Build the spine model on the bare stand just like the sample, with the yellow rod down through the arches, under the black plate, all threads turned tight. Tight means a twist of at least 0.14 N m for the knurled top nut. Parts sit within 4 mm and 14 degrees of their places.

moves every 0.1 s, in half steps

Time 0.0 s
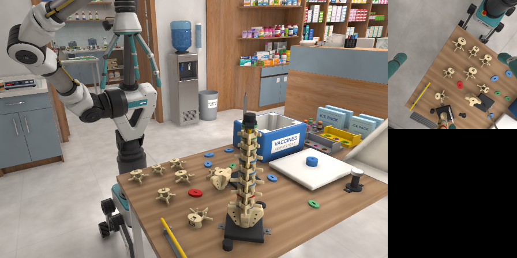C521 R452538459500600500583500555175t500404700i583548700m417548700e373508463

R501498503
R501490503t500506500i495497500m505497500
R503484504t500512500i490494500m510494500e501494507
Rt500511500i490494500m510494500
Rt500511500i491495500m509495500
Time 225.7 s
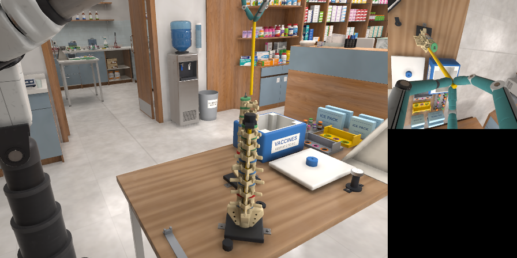C521 R548493463493590544486456589005t500493698i508504699m491505699e491466375

hold
R496500500
R496506500502500501500
R496514500
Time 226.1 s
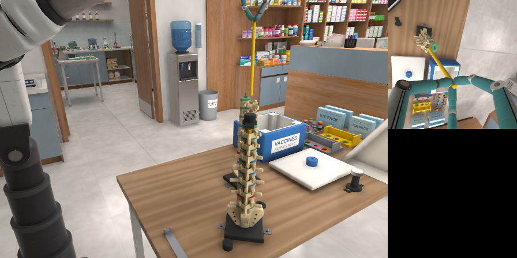C521 R548494463493590544486456589005t500493698i508504699m491505699e491466374

R496526498
R496534498502500501500
R496540500
R496542500
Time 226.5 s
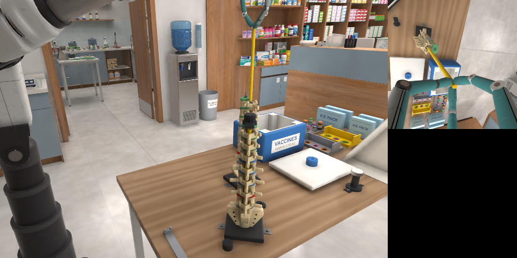C521 R548498463492589544486455588005t500493698i508504699m491505699e492469371

R496542500
R497544501
R495552502e506524483
R495560502e505526480
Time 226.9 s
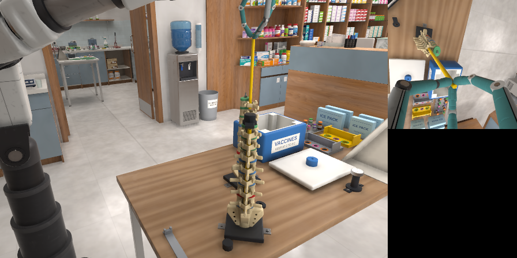C521 R548505463492589544486455588005t500493698i508504699m491505699e493473368

R496568500
R496578500
R496582500
R496584500
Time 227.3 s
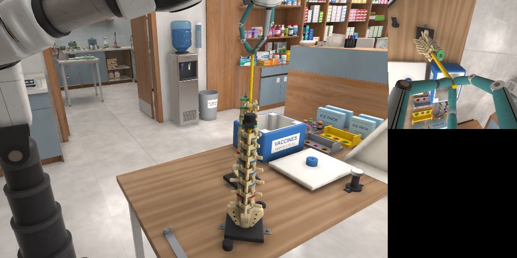C521 R548518463492589544486455588005t500493698i508504699m491505699e494479365

R495584502e503536479
R496584500
R497584501
R495586502
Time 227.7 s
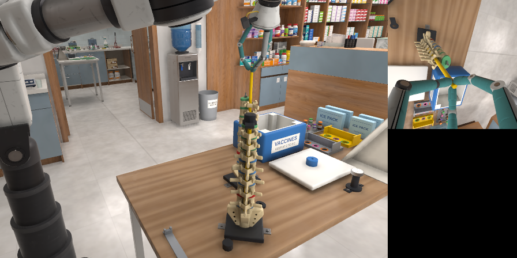C521 R547532463492589544486455588005t500493698i508504699m491505699e494484362

R497586501
R496584500
R496576500
R495568502
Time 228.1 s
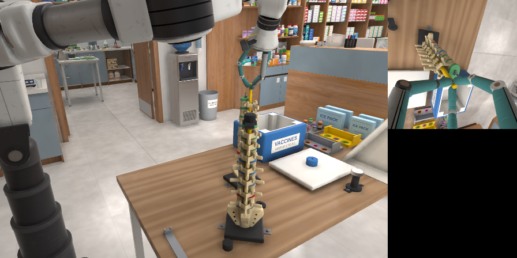C521 R547545463492589544486455588005t500493698i508504699m491505699e495491360

R496556500e502520496
R497542501
R496526500
hold
